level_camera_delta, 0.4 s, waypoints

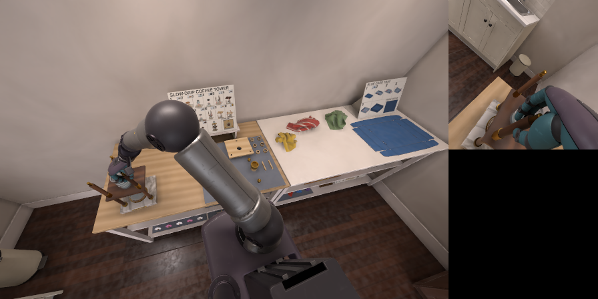R -439 625 307, -2 100 1, -95 -1 -31, 11, tips 15 34 125, 24 59 125, 7 61 126, -10 41 63, -22 39 56. Base. Camera 919, 0 80 60, 100 0 0

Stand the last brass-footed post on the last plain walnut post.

R503515499501501503489t500505499i499499500m500497499r500500500l500500500 B500500500
